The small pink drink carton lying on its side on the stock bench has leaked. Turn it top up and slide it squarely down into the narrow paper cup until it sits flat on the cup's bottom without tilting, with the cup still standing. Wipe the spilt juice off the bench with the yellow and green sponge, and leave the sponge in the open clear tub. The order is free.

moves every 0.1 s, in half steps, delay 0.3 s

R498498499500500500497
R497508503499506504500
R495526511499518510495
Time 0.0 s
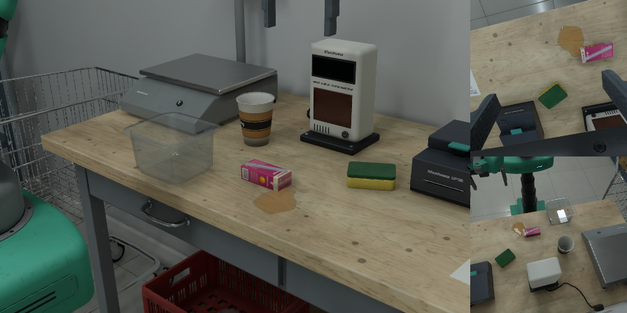C524 R524552494500600500426500567110e469472474

R495542517500526515500
R494548519499530516496
R494550519498532518500
R493550521500530519497
R492548520501530517500
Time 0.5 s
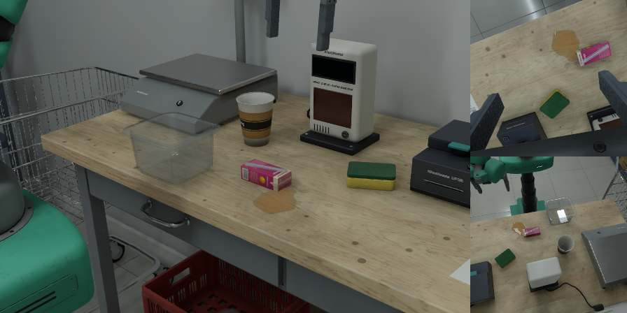C524 R522561498490599500440494579099e476478476

R492550520499530516496
R493548521498530518500
R493548521500532519497
R493548521501532517500
R493546523499530516496
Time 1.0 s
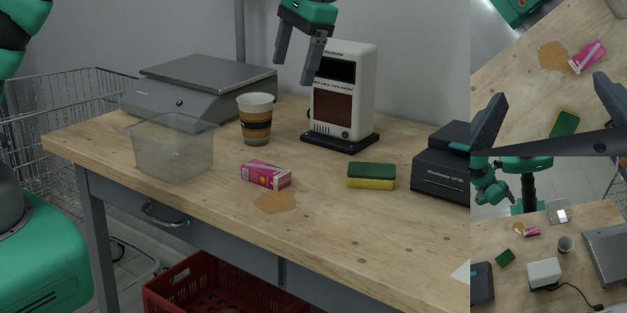C524 R521575504473596505467486593092e488489478

R495546524499530516500
R495550524501530517496
R493548521501532517500
R493546521499532516497
R495546524499530516500
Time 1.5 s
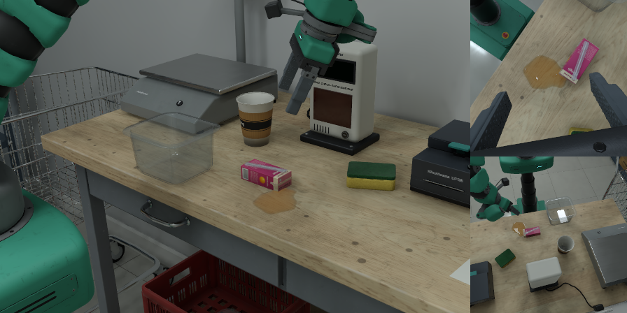C524 R520588510461591513496484599081e496499478

R495548524500530519496
R497548522501530517500
R497546524499532516497
R497548524499532516500
R497548524499530516494
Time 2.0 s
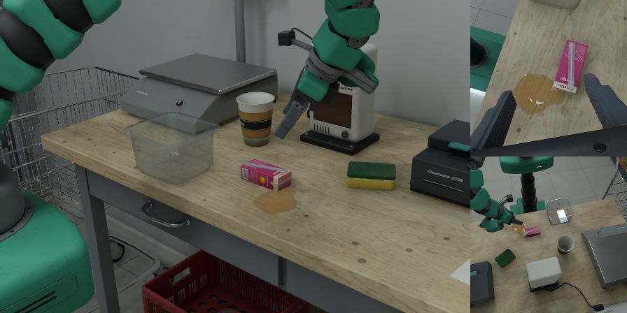C524 R518602516451583526528487595074e505513477

R495544524499530516500
R495544522499530516500
R497540518500526515500
R497532516499522510500
R499518510500514506500
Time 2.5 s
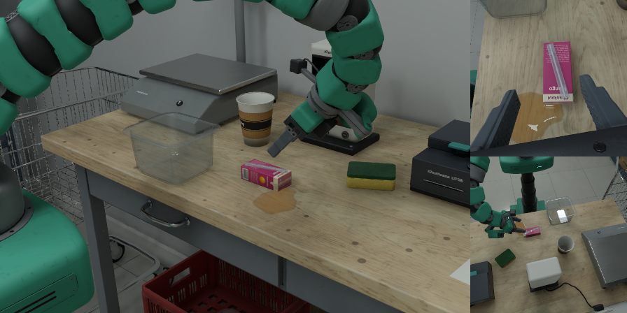C524 R518616523447575541556495582065e511526476

hold
hold
hold
hold
hold
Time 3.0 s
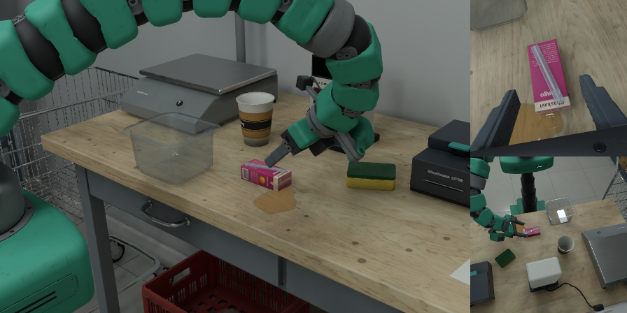C524 R518622527448571548567500574065e514534475

R499496497
R497494497
hold
hold
R500502500499500502497
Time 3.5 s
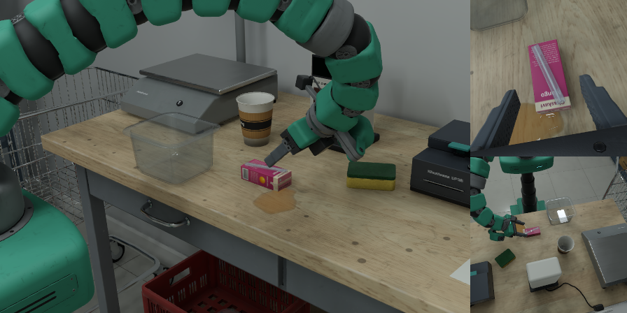C524 R518622526448571548567500574065e513534475

R501520496505500506500
R504540493510500509500
R504548493511502512497
R502548494510502509500
R503534497505500504497
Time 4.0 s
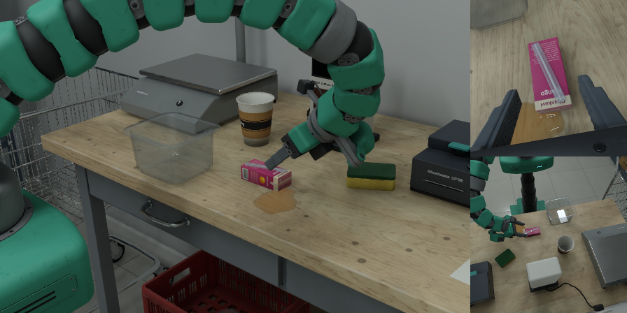C524 R518625526446568549567500574062e515536474

R499522497501500503500
R498510499501502503497
hold
hold
R498496499501500498497
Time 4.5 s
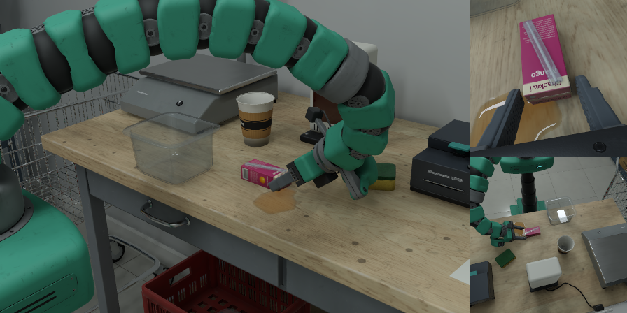C524 R519636525442561553567500574054e519551472

hold
R499498497500500500497
hold
R500498500500500500497
hold
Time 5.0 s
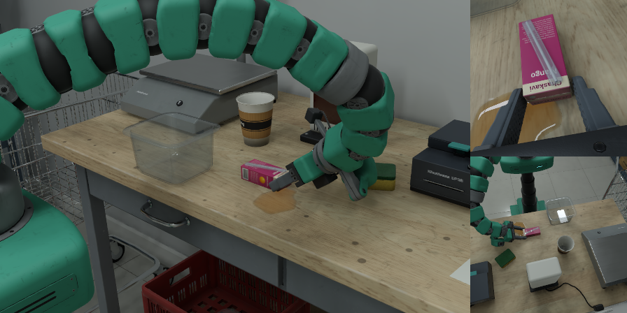C524 R518636525442561554568500574048e519551472

R498496499500500500497
hold
R499496497500500500497
hold
R500498500500500500497
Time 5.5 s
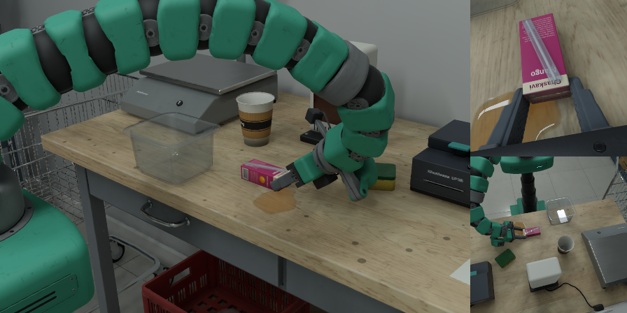C524 R518636525442561554568500574044e519551472

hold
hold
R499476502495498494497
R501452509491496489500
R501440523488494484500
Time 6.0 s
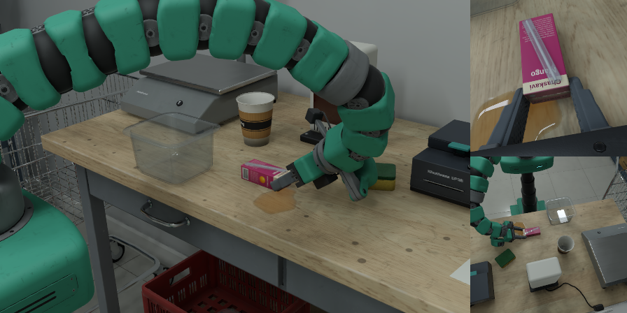C524 R519636525442561553568500574043e519551472

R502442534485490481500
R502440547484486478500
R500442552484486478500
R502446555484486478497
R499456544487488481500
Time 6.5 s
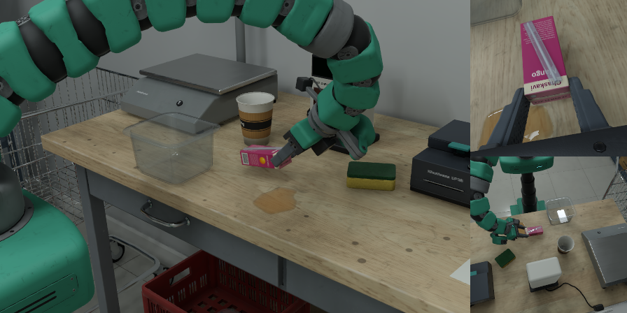C524 R519623531448574542563499578043e514536479

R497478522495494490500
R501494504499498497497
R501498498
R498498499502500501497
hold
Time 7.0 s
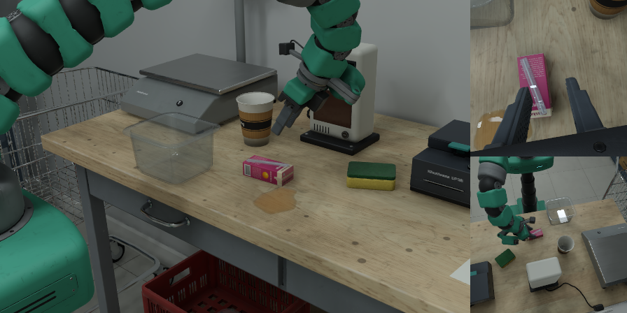C524 R519613542457586528555499584034e505525494

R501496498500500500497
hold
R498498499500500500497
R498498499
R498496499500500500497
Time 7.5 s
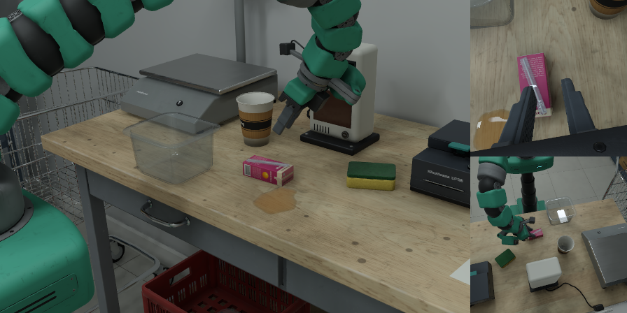C524 R520613541457586529555499584028e505525494

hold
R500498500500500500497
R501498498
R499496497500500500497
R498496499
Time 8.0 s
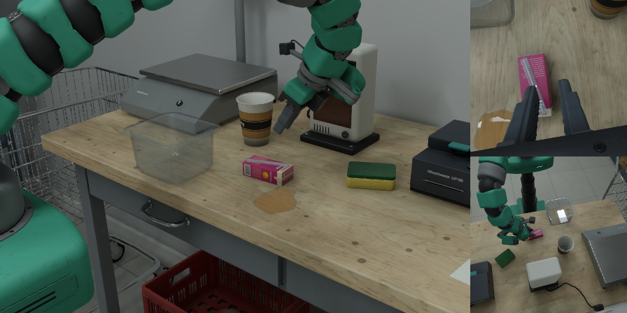C524 R519613542457586529555499584019e505525494

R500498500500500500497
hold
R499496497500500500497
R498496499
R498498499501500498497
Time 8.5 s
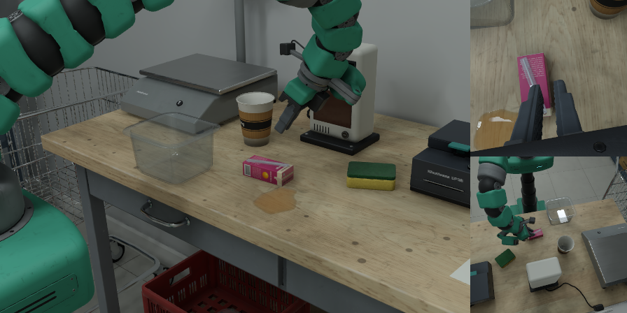C524 R519613542457585529555500584013e505525494

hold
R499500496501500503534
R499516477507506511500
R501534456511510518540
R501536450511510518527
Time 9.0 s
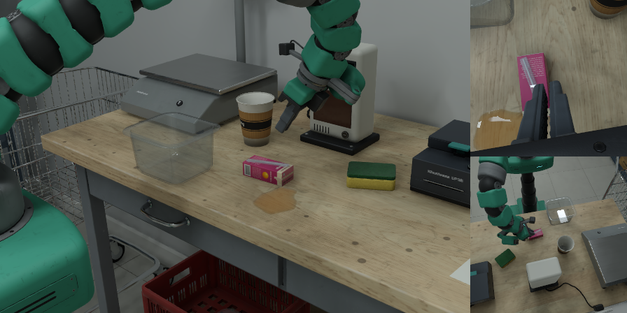C524 R519613542457586529555499584005e505524494

R501530463510508516500
R498514479
R499504491501502503500
hold
hold
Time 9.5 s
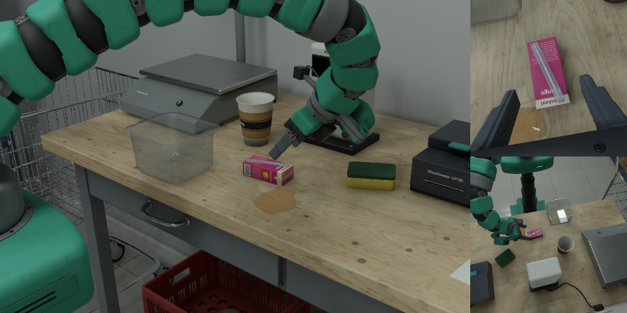C524 R520622532448576540561500579066e513534482

R501514498505500506497
R503530497510500514500
R503540497512500516500
R503536499512498514497
R501534498511500512500
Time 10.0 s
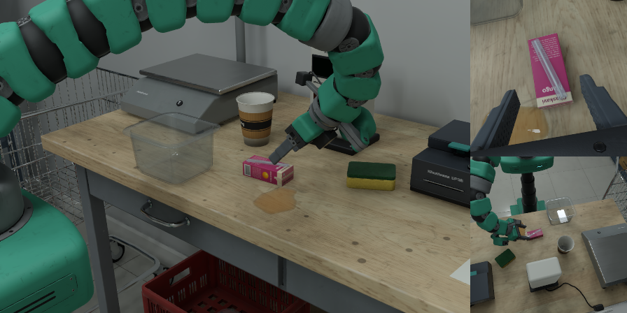C524 R520624531446573542561500579064e514536482

R501530498508500509497
R498520499503500505500
R500514500499500502497
R500504500
R498500499
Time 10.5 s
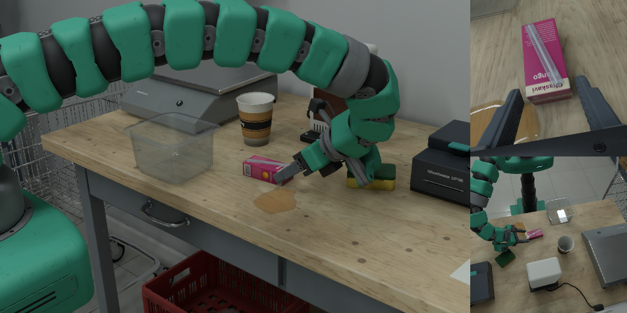C524 R521635531437562547560500580057e520556479

R498498499500502500497
hold
R501496498501500498497
hold
R498496499500500500497
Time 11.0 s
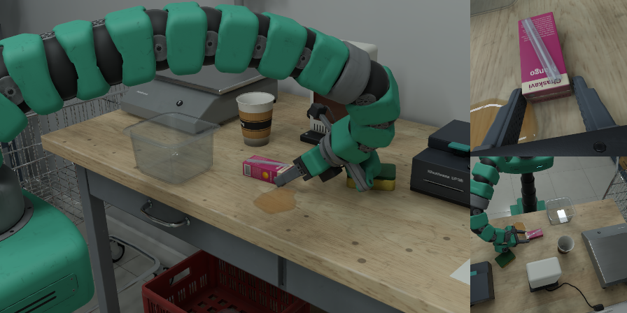C524 R521636531437562548561501579051e521557479

R498498499
R498498499500500500497
hold
R499498497500500500497
hold
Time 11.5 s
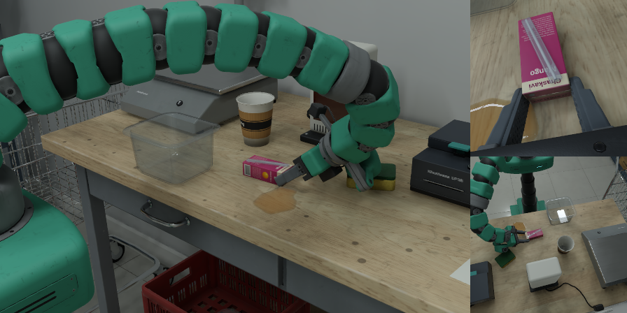C524 R521636531438562548561500579044e520556479

R500498500500500500497
R500498500
hold
R498494499500500500497
R497472501495498494500
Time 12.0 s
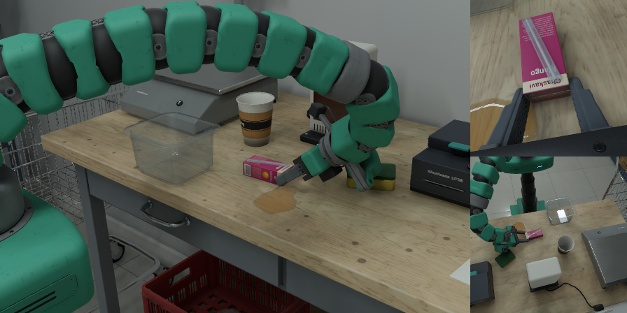C524 R521636531438562548561500579043e520556479

R496446505492496487500
R491430514489494482500
R487426521486490477500
R483426528483488474500
R481424534481486473500
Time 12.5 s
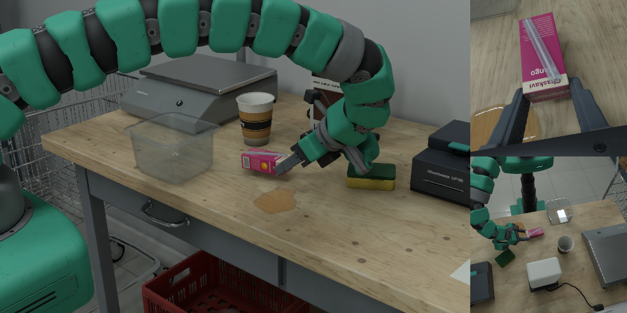C524 R520629532441568544559499581043e518548481

R481426536482486471500
R480426538484486472500
R477432539486486472500
R475438547486486471500
R471446554486486471500
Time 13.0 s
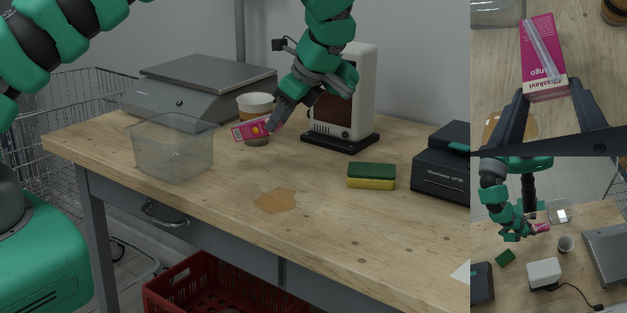C524 R515607542460589522548499588043e499517497

R469448559486486471500
R468452561488486471500
R470454556490486472500
R478458545491488474500
R481464534493492481500
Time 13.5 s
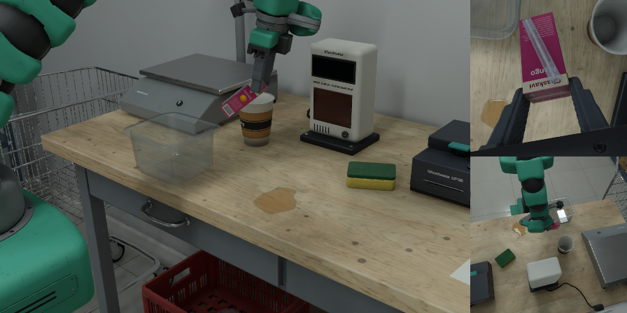C524 R507592557486599505535500594043e477504514

R491480516497496491500
R497492503
hold
hold
R504492514499498489500
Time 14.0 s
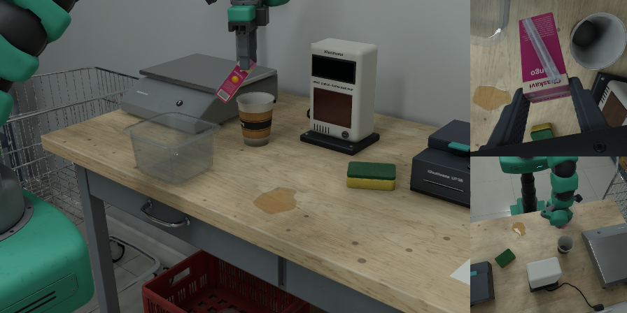C524 R503586565501600499529500596043e466502521

R512490529494494477500
R512488537492492470500
R513490540494492467500
R511492539494492465500
R510494541494492467500e468540528
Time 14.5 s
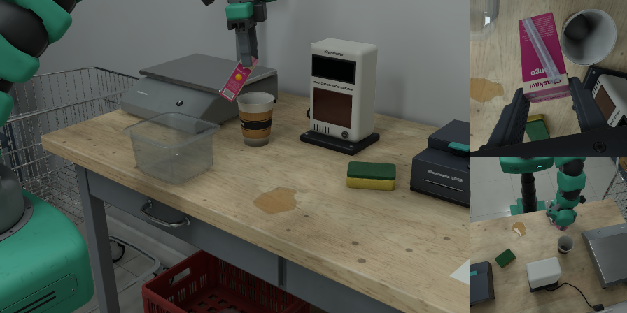C524 R506584571515599496525500597043e461504526

R510498541494492467500e470546528
R509504538494492467500
R502514534495494469500
R499534523496496474500
R495560511496496480500
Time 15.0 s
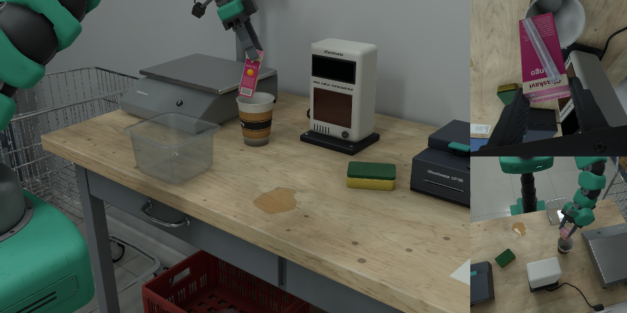C524 R509584582547588492518500598043e452514534

R492572504498498487500
R496570501500500494500
R496568499
R497558497
R497546497
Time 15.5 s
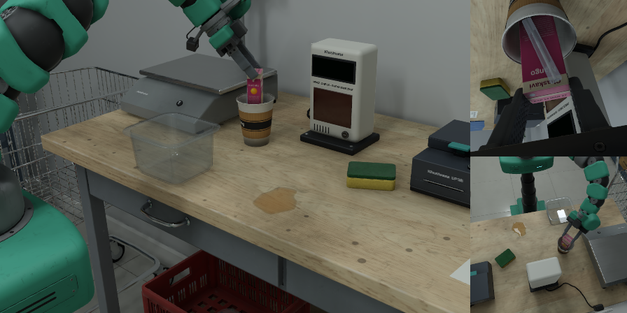C524 R508600586561579490516500599043e446528540

R499532497
R499524497
R499514497
R498506499
hold
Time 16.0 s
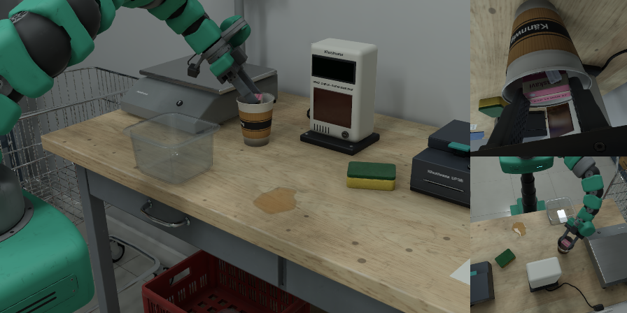C524 R508613586560579490516500599043e447536541

hold
R500502500500500500505
hold
hold
hold
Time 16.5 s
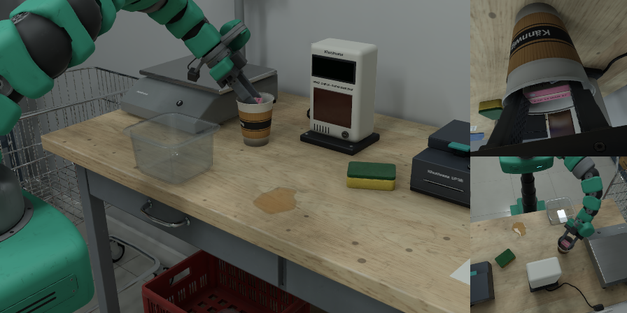C524 R508614586561578490516500599043e447537542

R500492500
R500478500
R499462497
R499450497
R498450499
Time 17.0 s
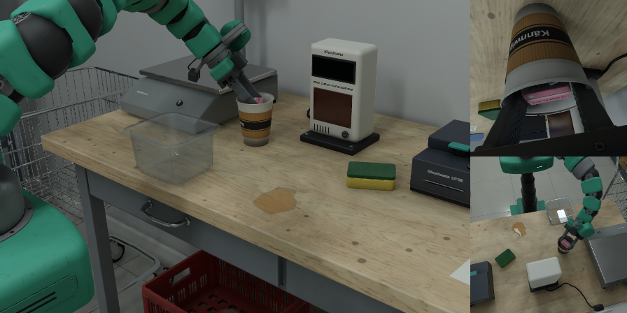C524 R508614586561579490516500599048e447537542

R498468499e500488492
hold
hold
hold
R521488473500500500506
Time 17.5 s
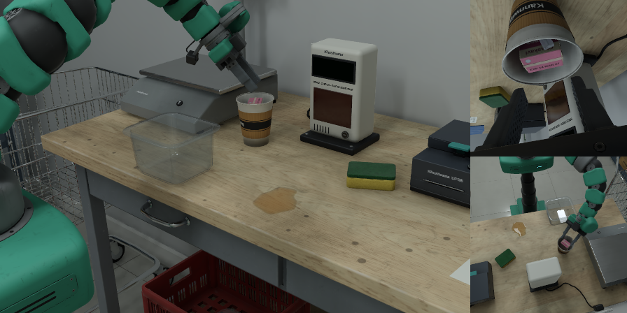C524 R508604586561579490516500599048e446530540

R541478448500502500513
R555478429501504503500
R559488426501502503511
R562494421499504502500
R562496421499504502506
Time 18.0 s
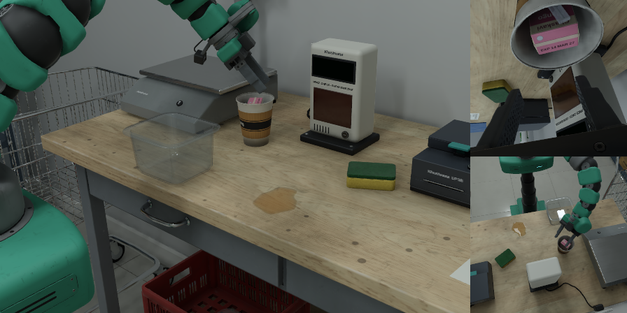C524 R516601577560579490517500599061e448524536

R564502423
R560506422499502502504
R558514428500504500500
R556532427500504500504
R553544437502502501500
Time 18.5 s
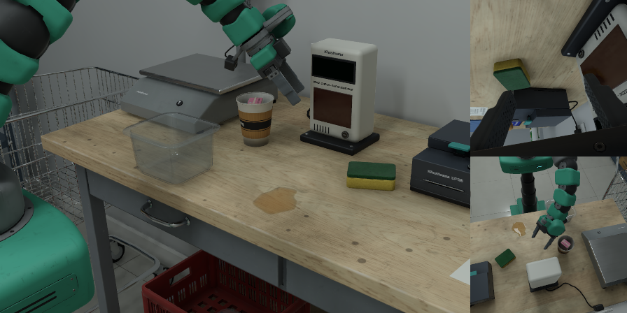C524 R533602555558581489519500598078e457518527

R551552436499504502500
R549556436499504502500
R546554441
R537544449502502501500
R528532465502502501500
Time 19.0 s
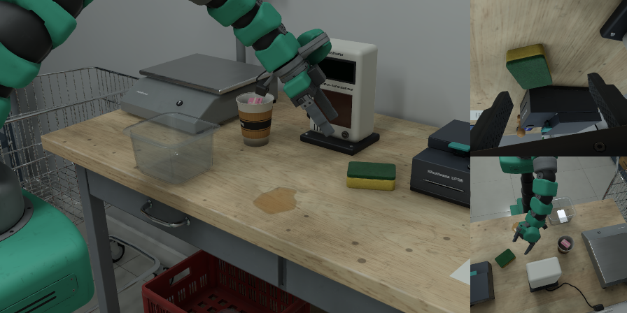C524 R549615537556581487523500597082e471525519

R514514481
hold
R499496497
hold
R503498499
